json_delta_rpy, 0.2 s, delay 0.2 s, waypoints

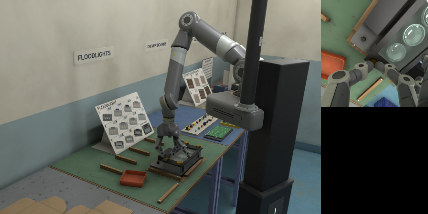R 351 202 110, 0 -1 -100, -48 -88 1, 2, tips 0 -14 174, 30 107 169, 0 11 177, -30 113 167. Base. Camera -789 1114 830, 76 -57 -31, -59 -81 4

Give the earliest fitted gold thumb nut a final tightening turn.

{"arm": {"position": {"x": 0.0, "y": 1.7, "z": -1.2}, "rotation": {"roll": 0.3, "pitch": -0.4, "yaw": -19.8}, "grip": 0.00, "thumb": {"thumb_x": 0.0, "thumb_y": 20.0, "thumb_z": -10.0}, "index": {"index_x": 0.0, "index_y": -3.2, "index_z": 1.6}, "middle": {"middle_x": 0.0, "middle_y": -33.1, "middle_z": -19.0}, "ring": {"ring_x": 0.0, "ring_y": 0.0, "ring_z": -0.8}}, "base": {"forward": -0.1, "left": 0.0, "turn_left": 0.0}}
